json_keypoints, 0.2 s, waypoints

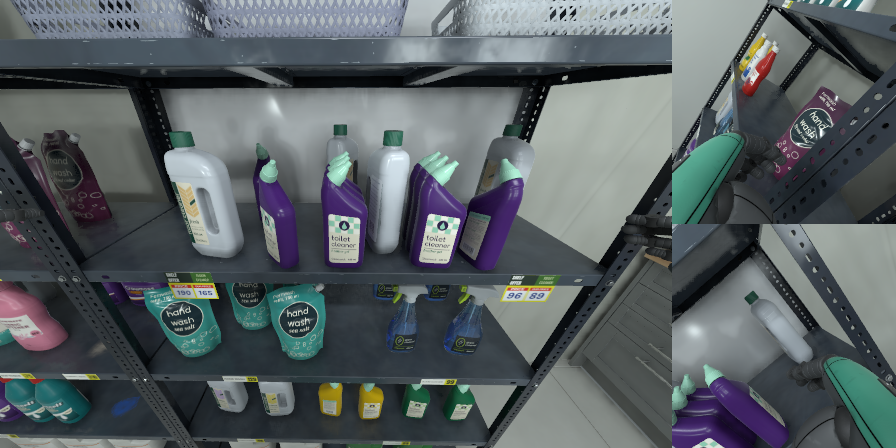R 334 -396 150, 55 80 -24, 82 -57 0, 96, tips 16 -18 120, 21 110 122, 4 111 123, -12 112 119, -28 109 99. L 400 530 154, 96 6 -26, 6 -100 -1, 83, tips 15 2 125, 21 -96 126, 4 -96 125, -13 -96 122, -27 -95 107. Base. Camera 91 -2 299, 89 1 -46, 1 -100 0
{"right": {"points": [267.3, -491.5, 179.1, 286.2, -363.0, 149.6, 381.4, -429.2, 150.0], "thumb": [15.6, -17.6, 120.0], "index": [21.0, 110.5, 122.3], "middle": [3.9, 111.4, 122.7], "ring": [-12.1, 111.9, 119.2], "little": [-27.8, 109.0, 98.8]}, "left": {"points": [283.9, 523.2, 185.0, 402.4, 478.4, 153.2, 396.7, 581.3, 153.9], "thumb": [15.2, 2.3, 124.6], "index": [21.0, -96.0, 125.5], "middle": [3.9, -95.5, 125.0], "ring": [-12.6, -96.0, 121.9], "little": [-27.2, -95.0, 107.0]}, "base": [0.0, 0.0, 0.000]}

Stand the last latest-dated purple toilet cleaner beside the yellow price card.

{"right": {"points": [269.0, -488.4, 180.0, 287.8, -359.8, 150.1, 383.1, -426.1, 150.5], "index": [21.2, 113.1, 120.2], "ring": [-12.0, 112.1, 119.1], "little": [-28.3, 109.6, 98.7]}, "left": {"points": [285.7, 526.3, 183.3, 404.1, 481.5, 151.4, 398.3, 584.4, 151.9], "thumb": [15.3, 2.3, 124.6], "index": [21.0, -96.3, 124.7], "ring": [-12.6, -96.1, 121.9], "little": [-27.5, -97.1, 106.8]}}
